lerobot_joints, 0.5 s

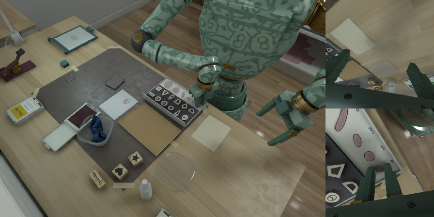R joints 68 24 -90 118 94 -113 74, 346 -53 18, 1 0 -100, -83 56 0, 17. L joints 81 61 -71 123 108 -85 24, 467 196 177, 21 -36 -91, 86 50 0, 100. Torso joints 270. Base. Camera 951 60 753, -54 -26 -80, -46 89 2
{"right_j1.pos": 67.8, "right_j2.pos": 24.2, "right_j3.pos": -89.5, "right_j4.pos": 118.0, "right_j5.pos": 94.2, "right_j6.pos": -112.7, "right_j7.pos": 74.3, "right_grip.pos": 15, "left_j1.pos": 81.0, "left_j2.pos": 61.3, "left_j3.pos": -71.4, "left_j4.pos": 122.6, "left_j5.pos": 107.8, "left_j6.pos": -85.1, "left_j7.pos": 24.1, "left_grip.pos": 91, "t1.pos": 270.3, "forward.pos": 0.0, "left.pos": 0.0, "turn_left.pos": 0.0}

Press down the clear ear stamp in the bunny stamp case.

{"right_j1.pos": 69.5, "right_j2.pos": 31.5, "right_j3.pos": -90.5, "right_j4.pos": 125.3, "right_j5.pos": 94.9, "right_j6.pos": -111.8, "right_j7.pos": 93.1, "right_grip.pos": 15, "left_j1.pos": 80.9, "left_j2.pos": 61.3, "left_j3.pos": -71.4, "left_j4.pos": 122.5, "left_j5.pos": 107.8, "left_j6.pos": -85.1, "left_j7.pos": 24.1, "left_grip.pos": 91, "t1.pos": 270.4, "forward.pos": 0.0, "left.pos": -0.1, "turn_left.pos": 0.0}
